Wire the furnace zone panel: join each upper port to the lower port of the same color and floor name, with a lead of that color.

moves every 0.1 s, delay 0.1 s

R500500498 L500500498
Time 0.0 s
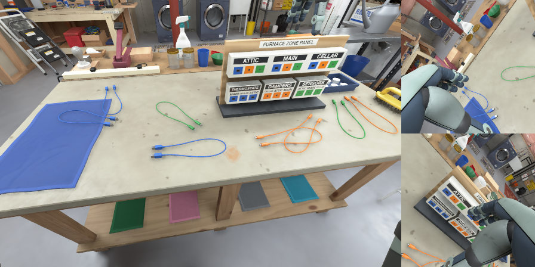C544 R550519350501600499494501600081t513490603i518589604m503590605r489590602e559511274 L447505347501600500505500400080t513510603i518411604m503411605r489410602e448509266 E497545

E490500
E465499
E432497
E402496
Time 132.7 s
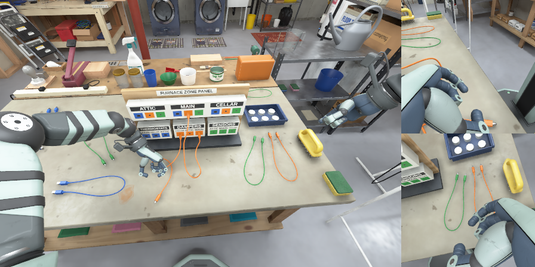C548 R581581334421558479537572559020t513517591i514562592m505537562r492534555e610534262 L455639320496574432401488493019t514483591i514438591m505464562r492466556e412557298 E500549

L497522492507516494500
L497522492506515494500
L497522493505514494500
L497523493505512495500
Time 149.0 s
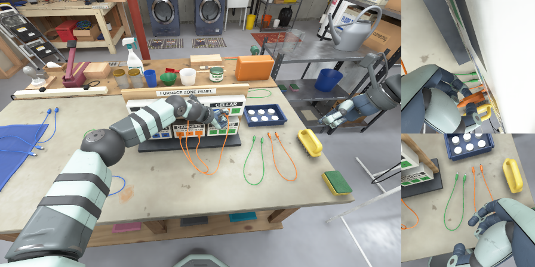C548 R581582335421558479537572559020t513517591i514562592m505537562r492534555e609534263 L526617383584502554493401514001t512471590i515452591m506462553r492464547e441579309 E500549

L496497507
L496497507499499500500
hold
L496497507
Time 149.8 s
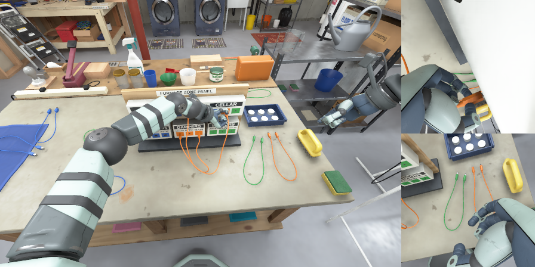C548 R581582335421558479537572559020t513517591i514562592m505537562r492534555e609534263 L526617384585503553493402517000t511470589i515452592m506462552r492464547e443578310 E500549

L497497508
L497498507
hold
L496498507
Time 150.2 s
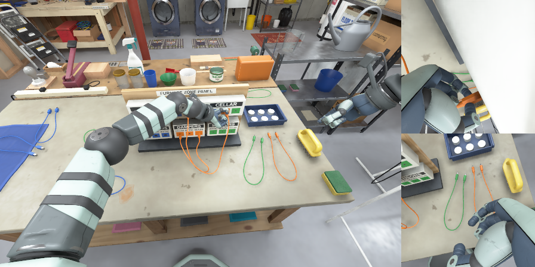C548 R581582335421558479537572559020t513517591i514562592m505537562r492534555e609534263 L526617384584503553493402518000t511470589i515452592m506462552r492464547e443578310 E500549

hold
hold
Lt507481489i505520486r500499500
L496496508499499499500i505521485
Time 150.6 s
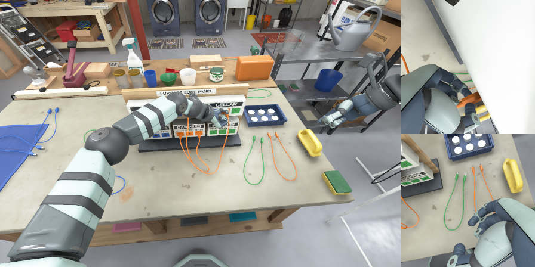C548 R581582335421558479537572559020t513517591i514562592m505537562r492534555e609534263 L526617384584503553493402517000t510470589i515452592m506462552r492464547e444578310 E500549

L495495508498500499500t507480488
L494495508499501500500
L494496507500503500500
L494497507503503500500
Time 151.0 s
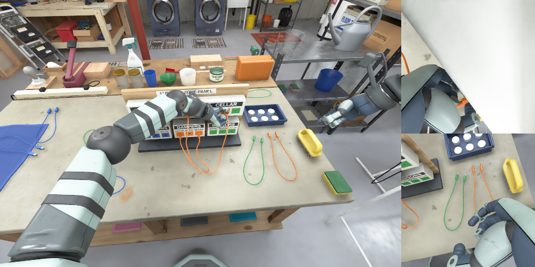C548 R581582335421558479537572559020t513517591i514562592m505537562r492534555e609534263 L526617384586505552493402521000t510470589i515452592m506462552r492463547e445577309 E500549

L494499507505501500500
L495500507505499500500
L497500507505496500500
L499499507503494500500
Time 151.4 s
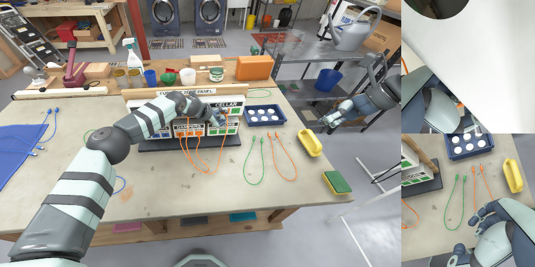C548 R581582335421558479537572559020t513517591i514562592m505537562r492534555e609534263 L526617385586502550494401516000t510470589i515452592m506462552r492463547e444578310 E500549

L500499508501494500500
L501498508499495499500
L501496508497496499500
L500495509496499499500
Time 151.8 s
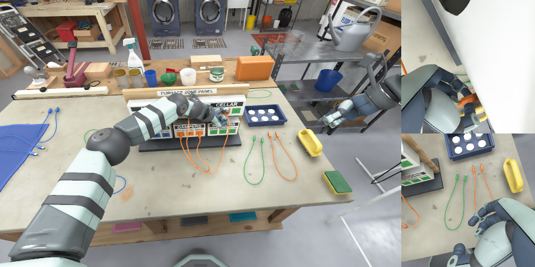C548 R581582335421558479537572559020t513517591i514562592m505537562r492534555e610534264 L527617386583503556492402516000t510470589i515452591m506462552r492463547e445579310 E500549

L498494509497501499500
L496496508500502500500
L495497507503502500500t507482491
L494497507
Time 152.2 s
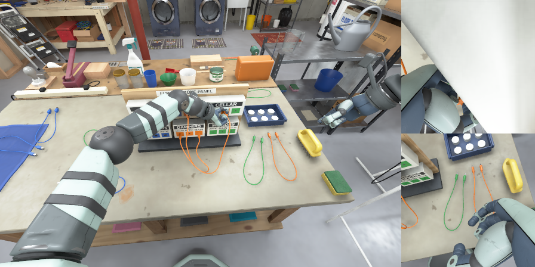C548 R581582335421558479537572559020t513517591i514562592m505537562r492534555e609534264 L526617386584505554493402520000t510468587i515452592m506462552r492463547e446577310 E500549

hold
hold
L498500500500500500500
L496499501
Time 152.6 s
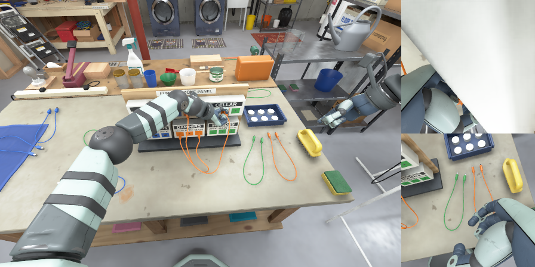C548 R581582335421558479537572559020t513517591i514562592m505537562r492534555e609534263 L526616386585504553493402519000t510467587i515452593m506462552r492463547e446577310 E500549

L494498503500499500500
L494497502501498500500
L494497501t507483491i505521483
Lt506489495i504516488m500501502r500501501
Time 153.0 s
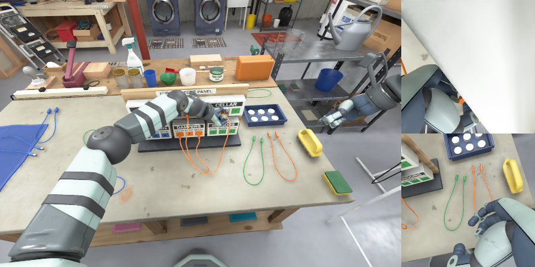C548 R581582335421558479537572559020t513517591i514562592m505537562r492534555e609534262 L526616385584504553493402519000t510467587i515452593m506462552r492463547e445577309 E500549

Lt505501501i501503495m500500505r500502505
Lt504510504i499493498m500501508
L495498501t504510503i499492498r500502507
Lt502509502i499493499r500501506
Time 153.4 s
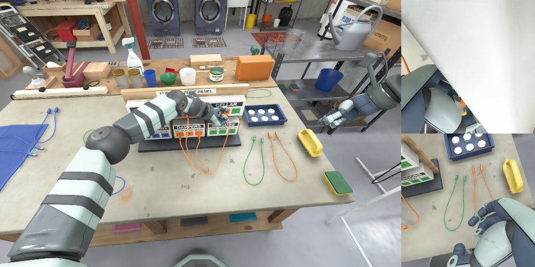C548 R581582334421558479537572559020t513517591i514562592m505537562r492534555e609534262 L526616385584504554492402519005t514473590i515447592m506463558r492465552e444577309 E500549

Lt500504500m500500503r500501505
Lt500501500i500499500m500500503r500500502
L500499497i500501500
L499499495i500502500m499500503r500500499
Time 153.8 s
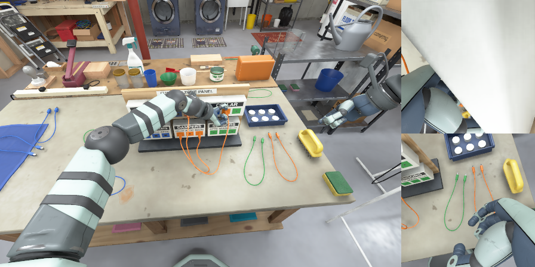C548 R581582334421558479537572559020t513517591i514562592m505537562r492534555e610534262 L525616385584504554492402519013t515478591i514442591m506464561r492467557e444577309 E500549

L498500493
L494500488r500500499
L490500481m500500499
L487500472
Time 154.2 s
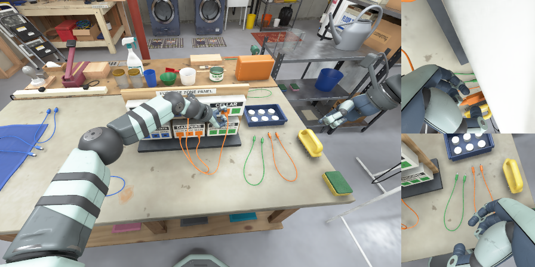C548 R581582334421558479537572559020t513517591i514562592m505537562r492534555e609534261 L524616381584504554493402519012t515478591i514443591m505464564r492466556e440577308 E500549

L487499465
L489499458
L490500454
L486501456498500502500
